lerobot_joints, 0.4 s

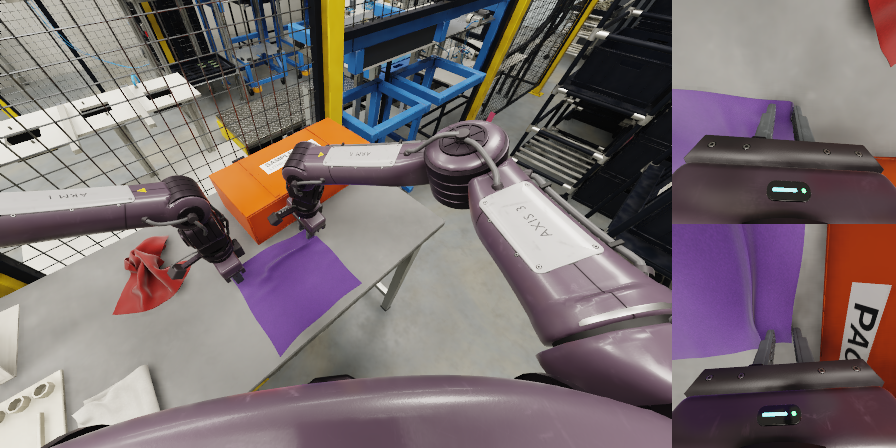R joints 89 -1 -115 62 -59 6 30, 569 40 17, 14 9 -99, 80 57 16, 25. L joints 98 46 -124 105 -61 -3 93, 446 227 16, 1 1 -100, 82 58 1, 24. Torso joints 768. Base. Head -6 53. Camera 131 -5 621, 60 -6 -80, -10 -100 0
{"right_j1.pos": 88.8, "right_j2.pos": -0.6, "right_j3.pos": -115.2, "right_j4.pos": 61.5, "right_j5.pos": -58.7, "right_j6.pos": 5.5, "right_j7.pos": 30.1, "right_grip.pos": 23, "left_j1.pos": 98.2, "left_j2.pos": 45.5, "left_j3.pos": -124.1, "left_j4.pos": 105.0, "left_j5.pos": -61.1, "left_j6.pos": -2.5, "left_j7.pos": 92.7, "left_grip.pos": 21, "t1.pos": 768.2, "forward.pos": 0.0, "left.pos": 0.0, "turn_left.pos": 0.0, "pan.pos": -5.6, "tilt.pos": 52.7}

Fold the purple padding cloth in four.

{"right_j1.pos": 88.7, "right_j2.pos": 1.5, "right_j3.pos": -114.8, "right_j4.pos": 64.6, "right_j5.pos": -57.0, "right_j6.pos": 3.4, "right_j7.pos": 30.8, "right_grip.pos": 14, "left_j1.pos": 98.2, "left_j2.pos": 45.5, "left_j3.pos": -124.1, "left_j4.pos": 104.3, "left_j5.pos": -61.0, "left_j6.pos": -2.1, "left_j7.pos": 92.0, "left_grip.pos": 14, "t1.pos": 768.1, "forward.pos": 0.0, "left.pos": -0.1, "turn_left.pos": 0.0, "pan.pos": -5.6, "tilt.pos": 52.7}
